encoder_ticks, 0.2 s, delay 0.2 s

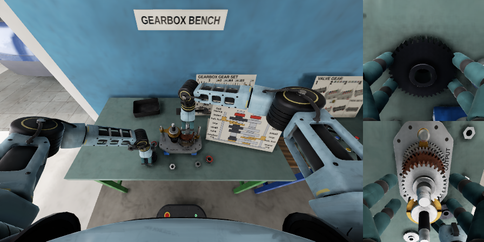R joints 87 15 -101 78 -90 78 63, 504 -27 217, -1 0 -100, -100 0 1, 61, tips 19 -39 131, 19 39 131, -19 39 131, -19 -39 131. L joints 75 37 -124 92 -108 49 65, 414 191 20, 0 0 -100, 100 0 0, 67, tips 19 41 131, 19 -42 131, -19 -41 131, -19 40 131. Torso joints 854. Base. Head 0 52. Camera 131 2 727, 62 0 -79, 0 -100 0
3042,2220,894,2936,1025,2933,2767,61,19,-39,131,19,39,131,-19,39,131,-19,-39,131,2905,2471,642,3096,823,2604,2791,67,19,41,131,19,-42,131,-19,-41,131,-19,40,131,854,0,0,2048,2049,2634

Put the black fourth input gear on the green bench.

3014,2211,879,2919,1005,2904,2764,62,19,-39,132,19,39,131,-19,39,131,-19,-39,131,2897,2467,643,3087,819,2600,2790,80,19,50,131,19,-51,131,-19,-50,131,-19,49,132,854,0,0,2048,2049,2634
